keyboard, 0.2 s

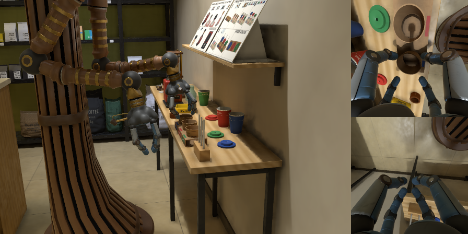R -114 509 1329, 23 96 -15, 58 -1 82, 25, tips 0 -22 179, 23 0 179, 0 23 179, -23 0 179. L 35 481 1794, 24 97 3, -56 16 -81, 89, tips 0 54 178, 55 0 179, 0 -55 179, -55 0 179. Base. Camera 578, 0 27 96, 100 2 0

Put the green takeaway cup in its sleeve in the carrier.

L> a16 r11 w20 k1
